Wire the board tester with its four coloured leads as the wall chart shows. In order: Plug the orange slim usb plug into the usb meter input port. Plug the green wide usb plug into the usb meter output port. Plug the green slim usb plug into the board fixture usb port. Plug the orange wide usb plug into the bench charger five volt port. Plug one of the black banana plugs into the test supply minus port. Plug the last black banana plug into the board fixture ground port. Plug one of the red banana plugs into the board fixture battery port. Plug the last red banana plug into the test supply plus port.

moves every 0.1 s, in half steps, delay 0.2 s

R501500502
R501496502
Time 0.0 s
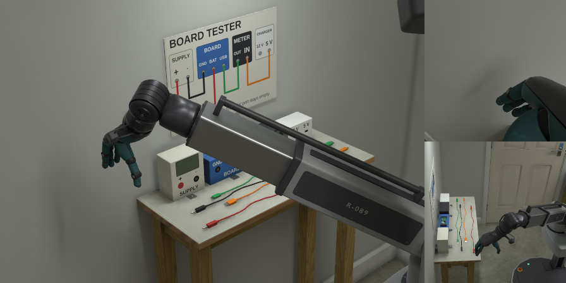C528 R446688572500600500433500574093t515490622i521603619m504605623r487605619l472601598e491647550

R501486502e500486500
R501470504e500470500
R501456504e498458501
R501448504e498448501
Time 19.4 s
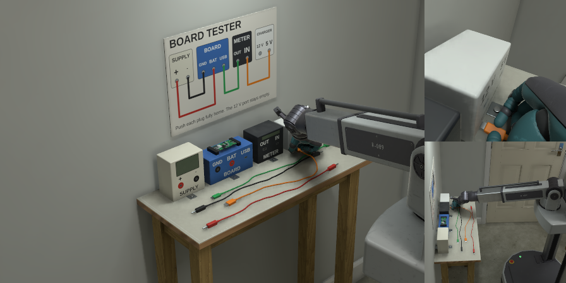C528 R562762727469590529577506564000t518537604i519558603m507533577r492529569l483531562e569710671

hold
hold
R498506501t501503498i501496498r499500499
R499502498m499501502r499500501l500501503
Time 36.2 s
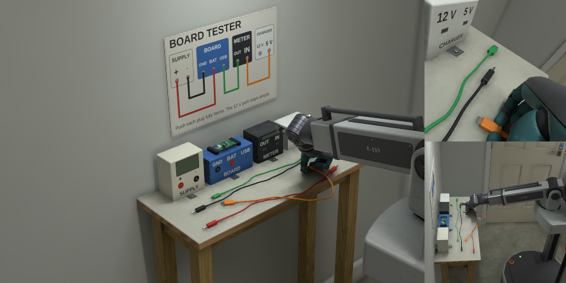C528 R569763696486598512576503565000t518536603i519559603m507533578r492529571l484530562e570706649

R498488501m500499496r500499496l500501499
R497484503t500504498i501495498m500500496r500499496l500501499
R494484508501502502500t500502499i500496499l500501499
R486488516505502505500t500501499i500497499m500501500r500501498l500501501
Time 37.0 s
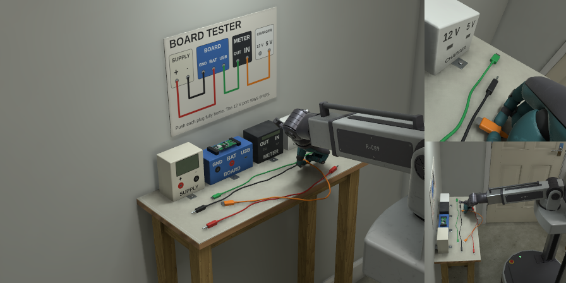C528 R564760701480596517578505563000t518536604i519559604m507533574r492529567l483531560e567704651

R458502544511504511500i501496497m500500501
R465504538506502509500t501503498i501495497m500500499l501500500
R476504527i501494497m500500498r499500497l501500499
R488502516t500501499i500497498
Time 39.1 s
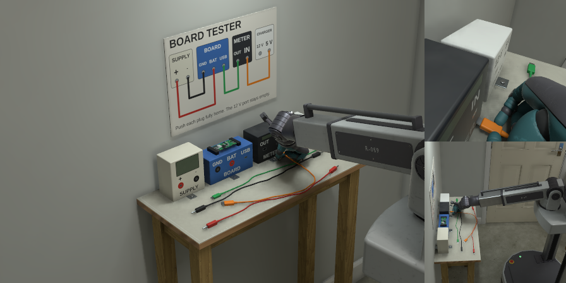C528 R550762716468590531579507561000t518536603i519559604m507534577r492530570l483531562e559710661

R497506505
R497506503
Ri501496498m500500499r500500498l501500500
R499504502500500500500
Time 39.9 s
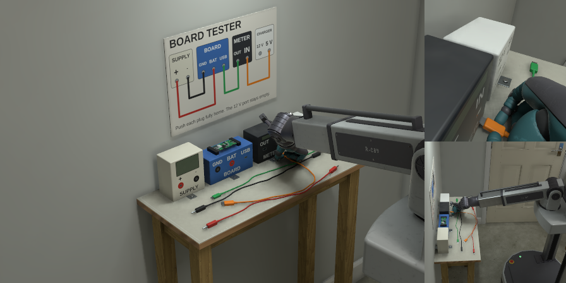C528 R550763717468590531579507561000t518536603i519559603m507534576r492530569l483531562e559711662

hold
R498500501t501503498i501495498m500500501
R500496500t502508496i502491496
R501494498500500500500t502513492i503486491m500499499r500500497l501500499
R503490495502500501500t502514492i503485490m500499496r500499496l501500497
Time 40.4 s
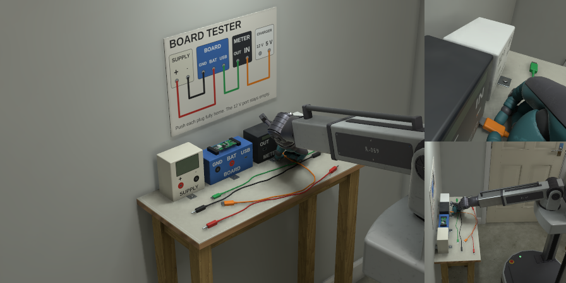C528 R550763717468590531579507561000t518536603i520559603m507534576r492530569l483531562e559710661

R505484486505500503500t502514493i502487492
R505478480505500505500t501509496i502491496m500499496r499500496l500500497
R504476478506500507500t500507497i501493497m500500497r499500496
R505478480505500505500
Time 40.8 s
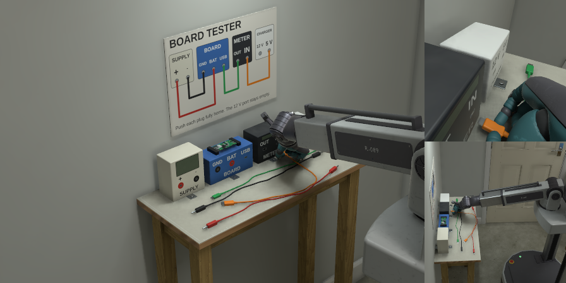C528 R551760714466588534579507561000t518536604i519558603m507533572r492529566l483531558e560708658

R503488489505500503500t501507496
Ri502492495l501500500
hold
hold
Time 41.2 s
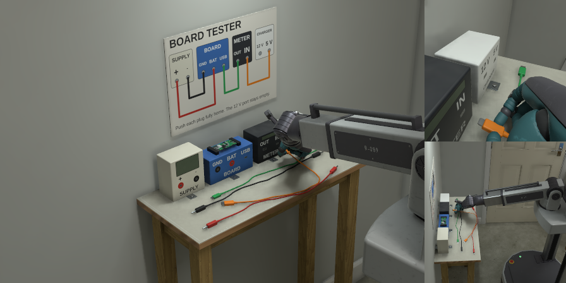C528 R551757711464586536579507561000t518536604i519558604m507533570r492529564l482531557e562706653

R500500500
R499500502
R496500507503500503500
R492500515505500509500
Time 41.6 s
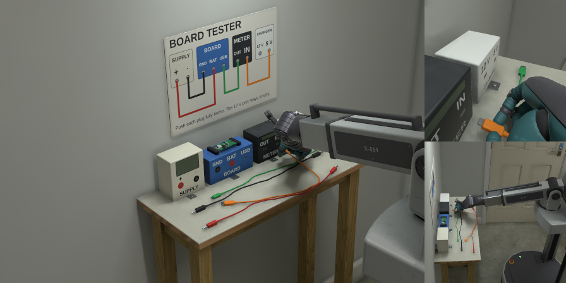C528 R551757711464586536579507561000t518536604i520558604m507533570r492529564l482531557e562706653

R490502517505502511500
R490502515506502509500
R493500512
R494500510503500503500
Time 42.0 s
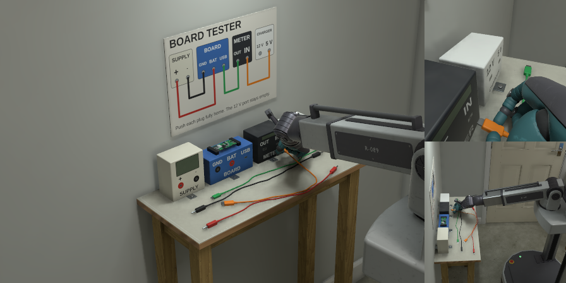C528 R549757714459582540579509561000t518536604i520558604m507533570r492529564l482531557e562708655

R494500508
R495500505
R495496503
R496494501
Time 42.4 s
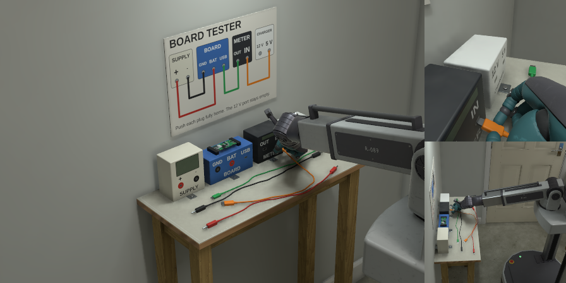C528 R548756716458581541579510561000t518536604i520558604m507533570r492529564l482531557e562708656

R496496501t501509495i501491494
R496496501t502510494i502489493
R496496501497500497500t502512493i502488492
R496494501495500495500t502514492i502487491
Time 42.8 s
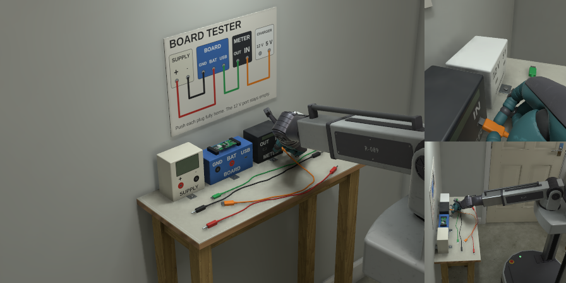C528 R548756716458581541579510561000t518536604i519558604m507533570r492529564l482531557e561707656

R497494503490498492500t502515491i503486490
R499496502487498489500t502516491i503485490
R499496502486500487500
R499496502484500488500t502516490
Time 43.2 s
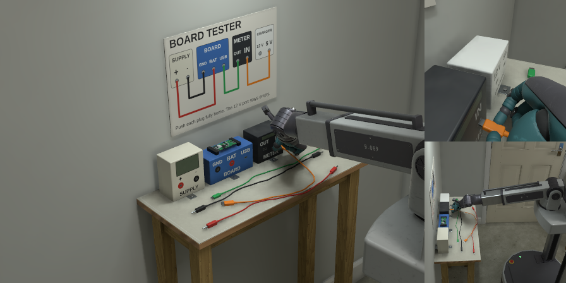C528 R548755715462585536579510560000t518536604i519558603m507533570r492529564l482531557e560705658

R499494502485500490500
R499496502487500489500
R499496502489500490500
R499498502492500494500
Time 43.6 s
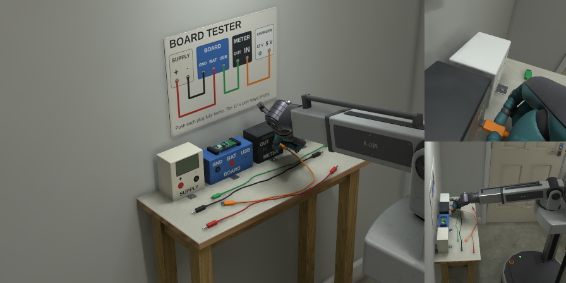C528 R548754715469591527580509559000t518537604i519558603m507533570r492529564l482531557e556701662

R499498502495498497500
hold
hold
hold
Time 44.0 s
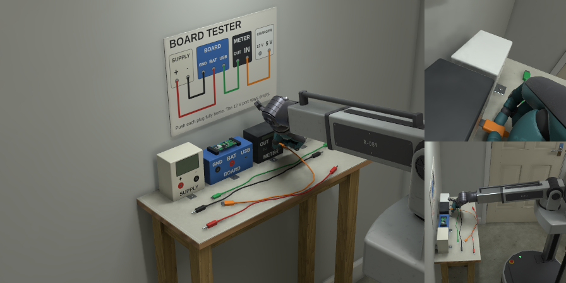C528 R548754715472593523580509559000t518537604i519558603m507533570r492529564l482531557e555700664

R497502503t504521486i505482487
R493502506t504522484i505481485
R491502506
R490500509
R488500509
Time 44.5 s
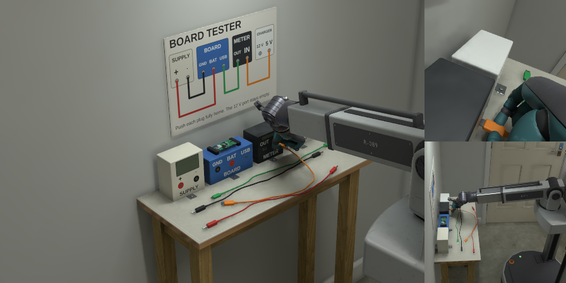C528 R548754715472593523580509559000t518537604i519558603m507533570r492529564l482531557e555701664

R487502512
hold
hold
hold
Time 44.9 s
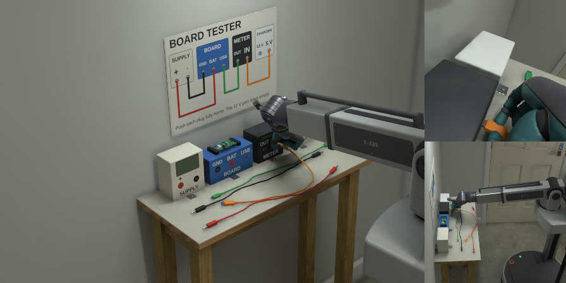C528 R547754716472593524580509559000t518537604i519558603m507533570r492529564l482531557e554701665

R498500501t503517490i504485490
R503500497t501506497i501495497r500500499
R503500497499500498500t499500500i500501500r500500501l501500500
Rt499499499r499500500l499500500
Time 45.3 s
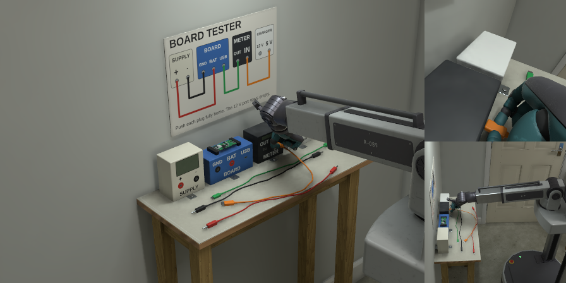C528 R547754716472593524580509559000t519537604i519558603m507533570r492529564l482531557e554700665

Rr499500500l499500500
R501500498t500499499i500500499r500500499l501500500
R506500492t500497500i500502500l501500500
R511500489t500496501i500503500
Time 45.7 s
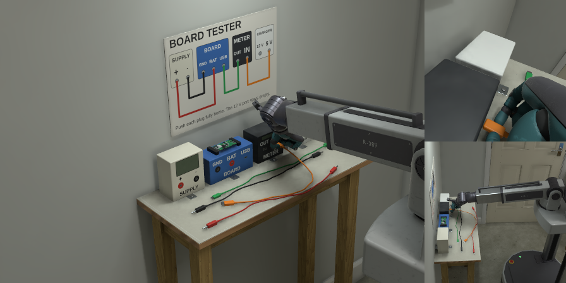C528 R547754716472593524580509559000t518535604i519560604m507533570r491529564l481531556e554700664

R515500488t500496501
R513500488t499499499m500501506r500500503l500500505
Rt499500499i499501501m499501511r500501507
R502500499m499502511r500501505l500501510
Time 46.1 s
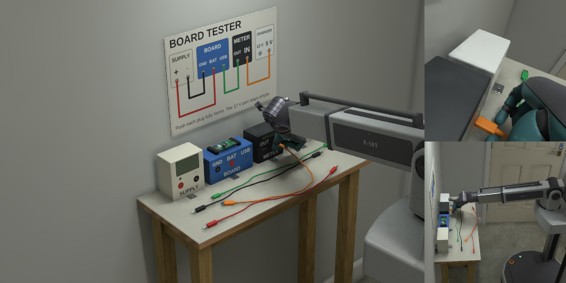C528 R550754713472593524580509559002t518531605i519563604m507533570r492529564l482530556e557700661

Rm499502510r499502509l501501505
Rm500502506r499502508l500502505
Rt500502500i500498500m500502505r499501507l500502506
R498500501t500505500i501495499
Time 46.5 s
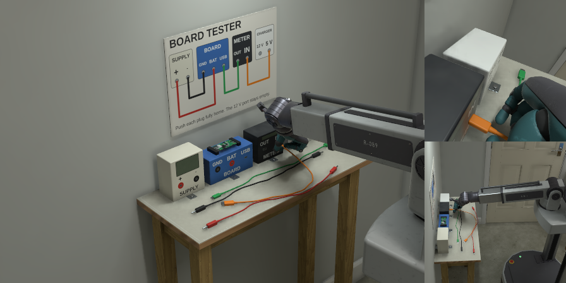C528 R550754713472593524580509559003t517532604i518564605m506535583r492530573l482531565e557700661

R496500499
Ri501495499
Rt500502500i501495499
Ri500495499
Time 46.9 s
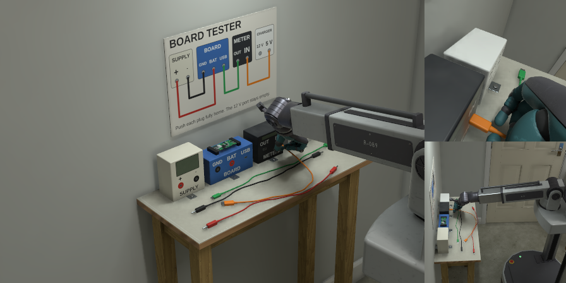C528 R550754712472593524580509559000t517536604i519560604m506536587r491531578l482533570e557700661

Rt500502500i500495499
Rt500503500i500499500
Rt500500499i500498499
R501500502t500504497i501495496m500499498r500500497l501499499
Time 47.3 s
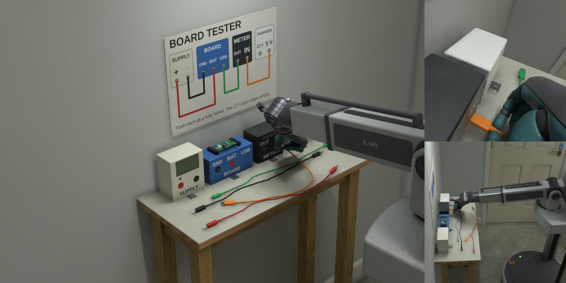C528 R550754712472593524580509559000t517537604i519555604m506536587r491531578l482533570e557700661

R501500504t501507495i502491494m500498496r501499496l501499496
R498498507t501509495i502491494m500498496r501499496l502499496
R496498507m500498496r500499496l502500496
R494500508t501506497i501494496m500498496r500499496l501500496
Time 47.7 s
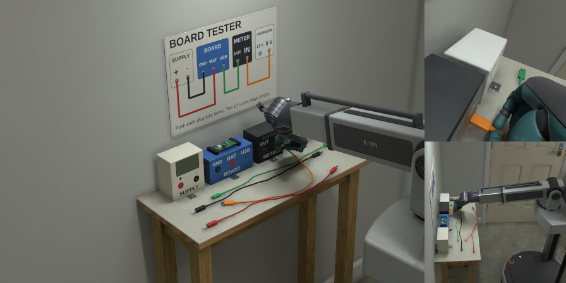C528 R550754713472593524580509559000t517539603i520553602m506535584r492531576l482532567e557700661

R490502509t501503499i501496498m500499496r500499496l501499496
R488502509m500499496r500499496
R486502510m500500498r500500497l500499500
hold
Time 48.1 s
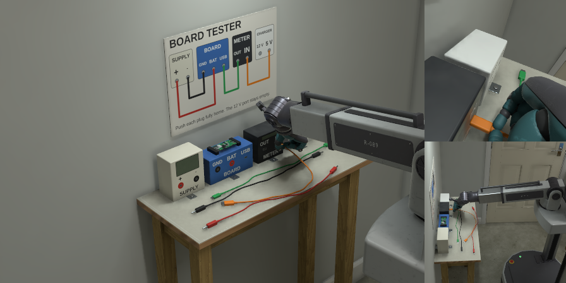C528 R550753713473593524580509559000t517539603i520554603m507533579r492529572l483531562e556700662

Rm500501500l500501502
hold
Rr500500499
Rm500500501r500500499l500500502
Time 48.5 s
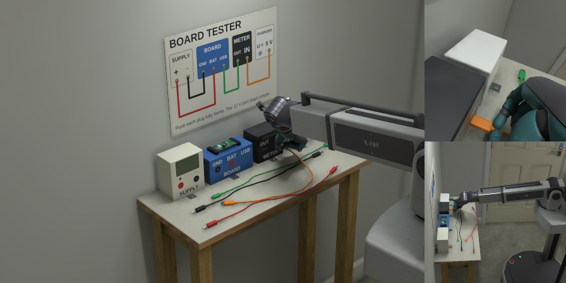C528 R550753713472593524581509559000t517539603i520554603m507534578r492529571l483531562e556700662

R492500508t501500500i500498499m500501503r500500501l500500502
R495500505t501496502i499504501r500501503l500500505
Rt500493502i498509502m500501503r499502505l500500505
Rt501492503i499509502m500501503r499502504l500500505
Rt501493502i499508502m500501503r499501503
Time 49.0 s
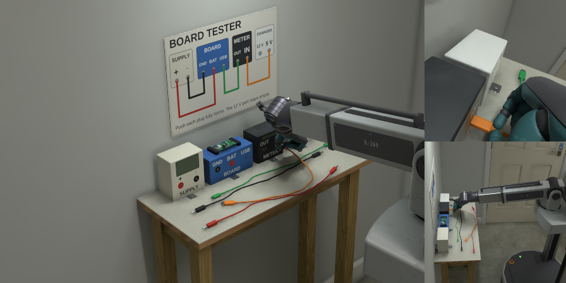C528 R550753713472593524580509559000t517538603i519556603m507534581r492530573l483531565e556700662

R501502502t500498499m500501503r500500502l500501502
R505502497i500501500m500501503l500501502
R507502494i500499500
R505502497m500501502
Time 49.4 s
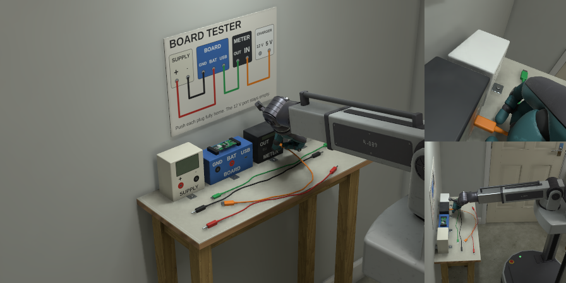C528 R549754714472593524580509559004t517531605i518565605m507536584r491531578l482531569e556700662

Rl500501501
hold
hold
R511480495498504501500t500496500i499503500
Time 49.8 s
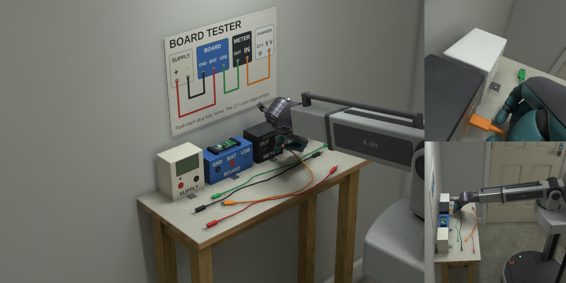C528 R550754713472593524580509559004t517532604i518564605m507537586r491531578l482532570e557700661

R523462492498510501500t500495500i499505500
R531464498496518499500
R531476508495526497500
R532486518493532498500
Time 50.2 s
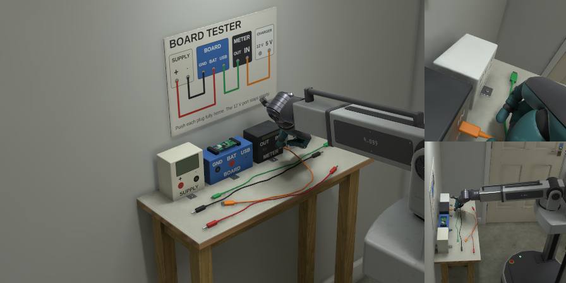C528 R554748712474594524584510553010t517527604i517568605m507537587r491531578l482532570e559695661

R532492520493536498500
R533496522493536498500
R533496524493536496500
R533498524491536496500
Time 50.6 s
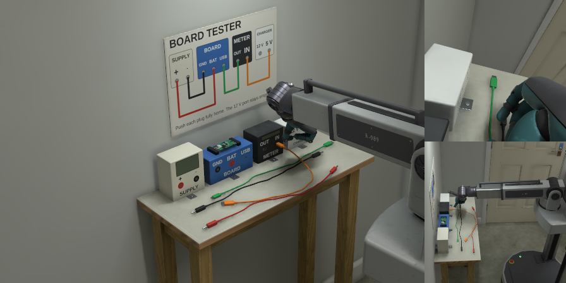C528 R561746715481595525595511531011t517527604i517569605m507537587r491531578l482532570e558692670

R533500522491534498500
R533504522493534498500
R533506524493536498500
R533506524493536498500
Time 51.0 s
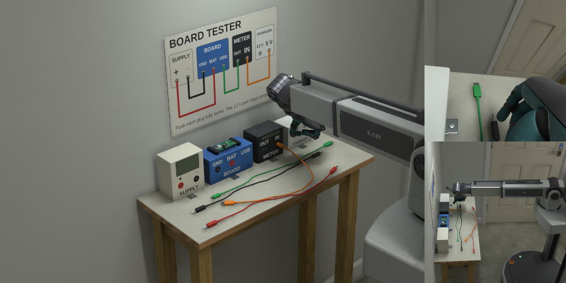C528 R569746720489596524599510505011t517527604i517569605m507537587r491531578l482532570e559692681

R533508524493536498500
R533510522491534496500
R533512522491534496500
R533514524493534498500
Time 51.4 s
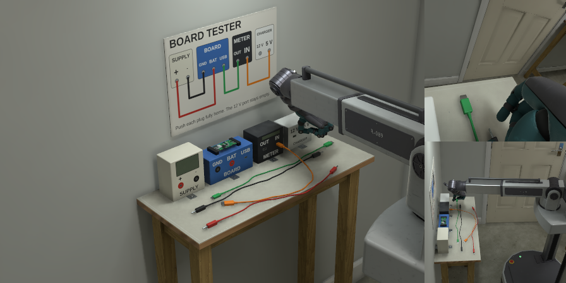C528 R576747725497598521597508479011t517527604i517569605m507537587r491531578l482532570e561693694

R531516525493534498500
R530524525493530498500
R525532524496526499500
R516536523496518499500
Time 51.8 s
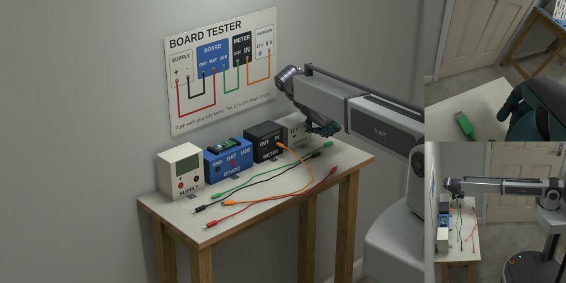C528 R583751729503599516590505456011t517527604i517569605m507537587r491531578l482532570e565697708

R509534518
R503522510500502500500
hold
R500500500500500500500
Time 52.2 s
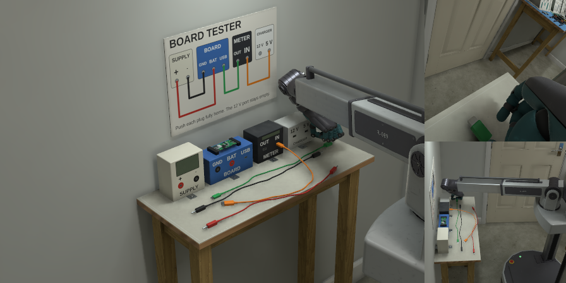C528 R586758733504599514585503448011t517527604i517569605m507537587r491531578l482532570e567703714

hold
R501500502
R503508505500498500500
R504518507500496500500
R503522505
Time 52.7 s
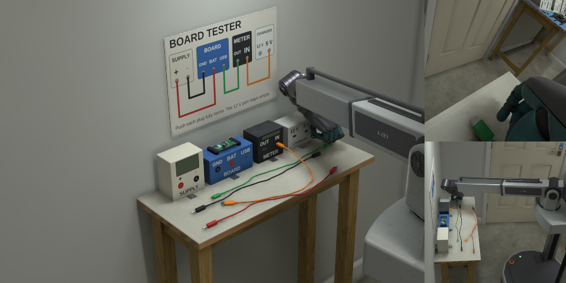C528 R586759733504599514586503449011t517527604i517569605m507537587r491531578l482532570e567704714

R501518504
R501516502
R500514500
R500508500
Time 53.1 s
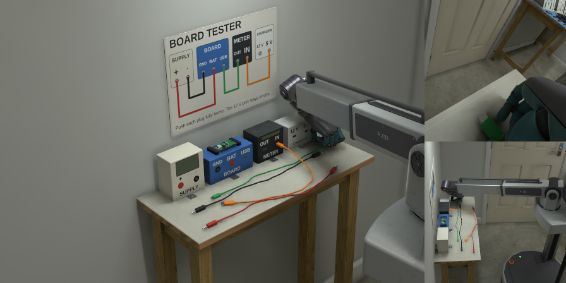C528 R587763734504599514586504450011t517527604i517569605m507537587r491531578l482532570e567707715

hold
Ri500501502
hold
Rt500502500i500500502
R498506501t500505500i500497501
R496506501i500496500
Rt500504500i500496500
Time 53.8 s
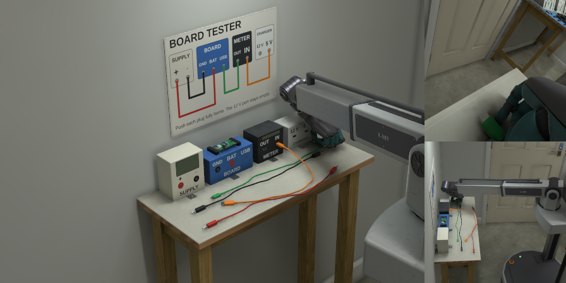C528 R587763734504599514586503450008t517528604i518568605m507537587r491531578l482532570e567708715

Ri500496500
Ri500496500
Rt500502500
Rt500499499i500499500r500500499
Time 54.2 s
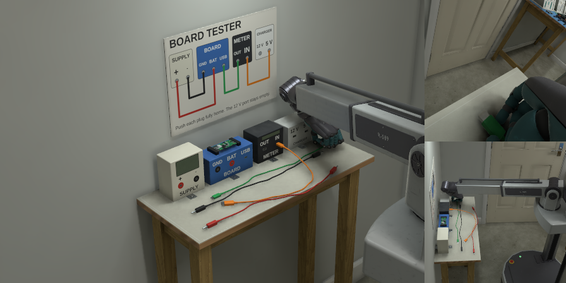C528 R587763734504599514586503450002t517532604i518563604m507537587r491531578l482532570e567708715

Rt500502498i500498499m500498497r500499496l501500498
Rt501504497i501496498m500498496l502499496
Rm500498496r500499496
Rt501506498i501494498m500498496r500499496l502499496
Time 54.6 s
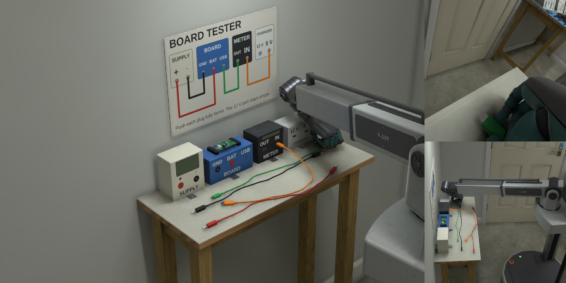C528 R587764734504599514586503450000t517533603i519561603m507535584r491531576l482532568e567708715

Rt500505499m500498496r500499496l501499496
Rm500499496r500499496l501499496
Rm500499496r500499496l501500496
R500500500m500499496r500499496l501500496
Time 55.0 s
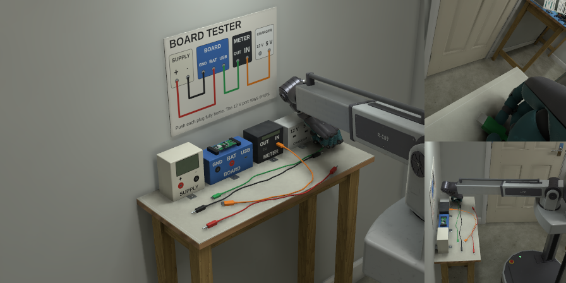C528 R586763734504599514586504450000t518534603i519561603m507533580r492530572l483530563e567708715

R501494498m500499496r500499496
R503488495m500499496r500499496l500500497
R503484495500496500500t500503498i500496499m500499496r500500496
R503484495502494499500t500501499i500498500m500500497l500501500
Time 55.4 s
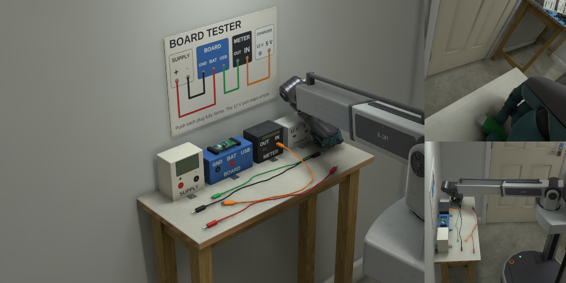C528 R587762733504599514586504450000t518534604i519561604m507532575r492528568l484530559e567707714

R501488496502488499500m500501500r500501499l500501503
R499494496504482501500m500501502r500501500
R497496497504474501500i501496498m500501503r500501501l501500504
R495498497507470502500
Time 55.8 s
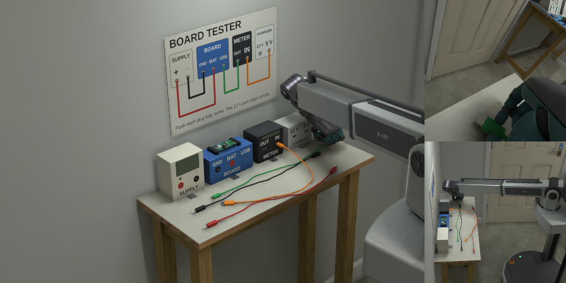C528 R587760732502599516590505457000t518534604i518562605m507533573r492529567l483531559e568704710

R495498497507466502500
R495500495507464502500m500500501l500500502
R495500495509462502500i500497498l500500501
R495500497509462502500
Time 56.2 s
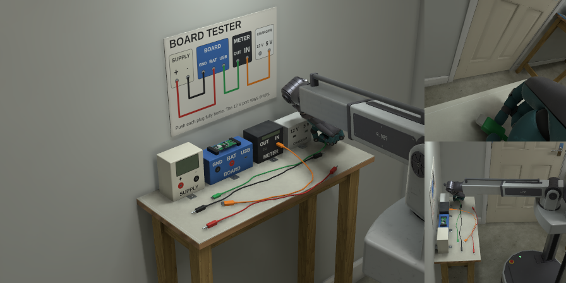C528 R586759732497598520598507480000t518534604i519561605m507533575r492530569l483531561e569704701

R497498497509464502500
R495498497509464502500t500502499i501496498
R495500497509462502500t500503498m500500498r500500497l501500499
R495500497507462502500t500502499
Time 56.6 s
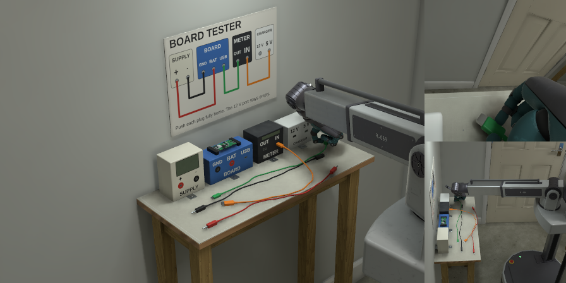C528 R585759731489597524599509508000t518534604i518561604m507533576r492530569l483531561e572704691

R497498497507464502500i501495498m500500497r500500496l501500499
R497498497509464502500t500503498i501495497m500500497r499500496l501500499
R495500497509464502500t501504498i501494497l501500498
R493500498509462502500t501505497m500500498
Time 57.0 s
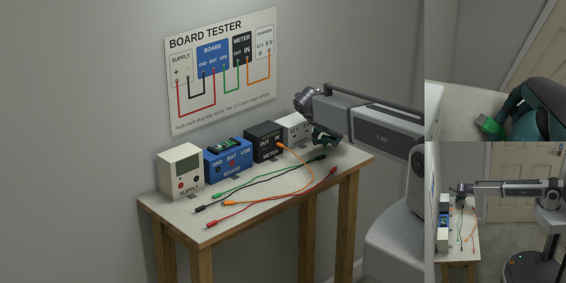C528 R584759731481595525593509535000t518534604i519561604m507533573r492529566l483531559e577704683

R494500500507464502500t500505497l500500499
R494502502507466502500t500506497i501493497r500500498
R493504506507470502500t500505498i501494497m500500499
R489504507507474502500t500506498i501493497
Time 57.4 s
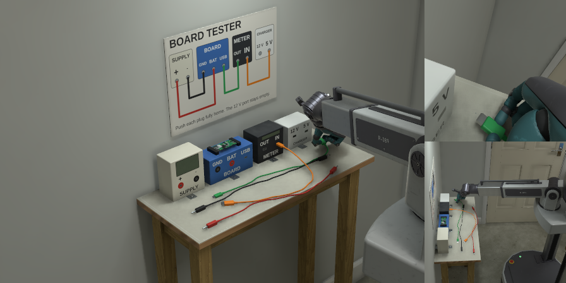C528 R582759730474594523581508558000t518534604i519561604m507533571r492529564l482531557e583705677

R489504511505480503500t500505497i501494497
R487506514502488501500t500506497i501493497
R492504510501494502500t500504498i501495498
R497502503500498500500t500502499i500497499m500500502r499500500l501500502
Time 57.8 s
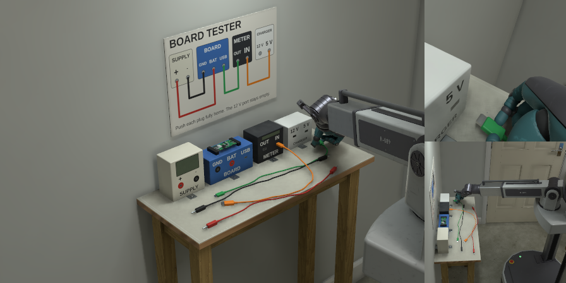C528 R580760732469592522571507570000t518534604i519560604m507533570r492529564l482531557e585707676

Rm500500504r500500502l501500504
Ri501496498m500500505
R499502502501500502500r500500502l501501504
R493502506503500503500i501496498m500501503r499500502l501501503
